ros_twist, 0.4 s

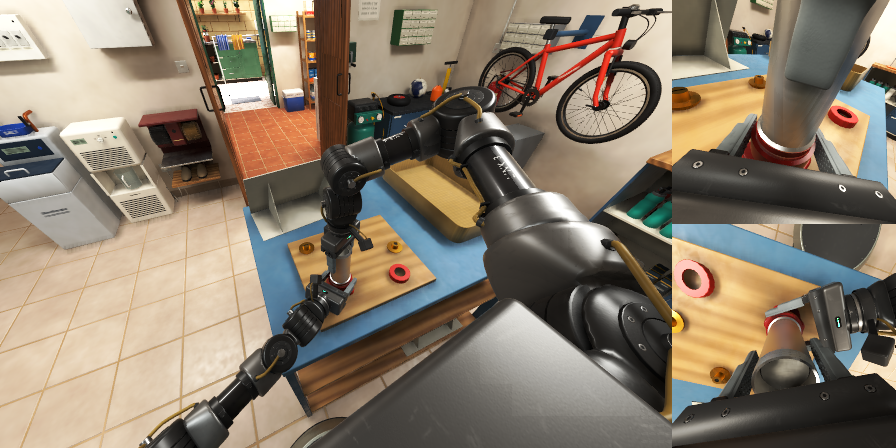R 469 -257 984, 0 0 -100, -40 92 0, 71. L 472 -265 888, 49 -84 -25, -86 -50 0, 73. Base. Camera 122 -42 1506, 63 -36 -69, -50 -87 0

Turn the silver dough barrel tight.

right_twist: {linear: {x: 0.000, y: -0.001, z: 0.002}, angular: {x: 0.00, y: 0.00, z: 2.07}}
right_gripper: {position: 0.071}
left_twist: {linear: {x: 0.000, y: 0.000, z: 0.000}, angular: {x: 0.00, y: 0.00, z: 0.00}}
left_gripper: {position: 0.063}
cmd_vel: {linear: {x: 0.000, y: 0.000}, angular: {z: 0.000}}
